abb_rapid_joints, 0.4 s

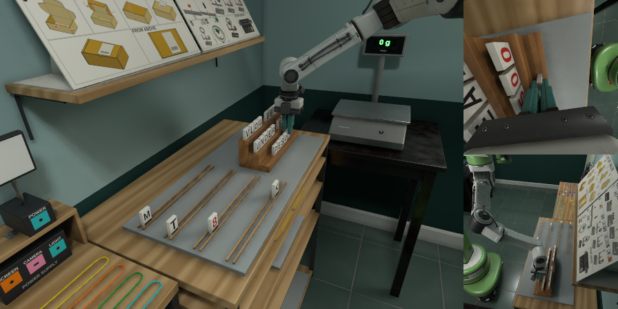R joints 81 85 -124 90 84 -56 -71, 703 -402 71, 0 0 -100, -99 12 0, 9. Torso joints 552. Base. Camera 511 656 520, 33 -83 -46, -94 -35 -4
MoveAbsJ [81.4,85.2,-124.0,90.3,83.8,-56.2,-70.6], vmax, fine, tool0;
g_MoveTo 8.9;
Set_torso [551.9];
Set_base [0.0,0.0,0.0];

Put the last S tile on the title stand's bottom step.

MoveAbsJ [81.2,84.6,-124.1,89.6,83.6,-56.0,-70.8], vmax, fine, tool0;
g_MoveTo 23.9;
